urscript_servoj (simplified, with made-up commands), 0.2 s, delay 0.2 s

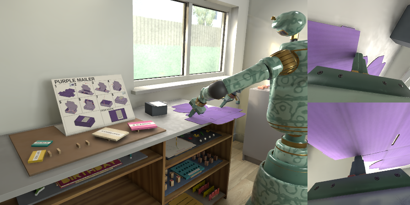R joints 74 43 -98 105 48 -77 110, 547 -211 16, 58 -7 -81, 11 99 0, 0. L joints 67 40 -85 95 50 -66 -8, 588 188 16, 58 -7 -81, 80 -9 59, 0. Torso joints 302. Base. Camera -157 1382 440, 66 -72 -23, -74 -68 1
right: servoj([1.2869, 0.7573, -1.7063, 1.8330, 0.8454, -1.3492, 1.9140])
right: rq_move(255)
left: servoj([1.1635, 0.7053, -1.4760, 1.6661, 0.8667, -1.1592, -0.1480])
left: rq_move(255)
set_torso([0.302])
set_base([0.000, 0.000, 0.0000])

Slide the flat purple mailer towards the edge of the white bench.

right: servoj([1.3460, 0.7877, -1.6748, 1.8670, 0.9628, -1.3687, 1.8507])
left: servoj([1.2284, 0.6983, -1.4606, 1.6881, 0.9984, -1.2577, -0.1549])
left: rq_move(254)
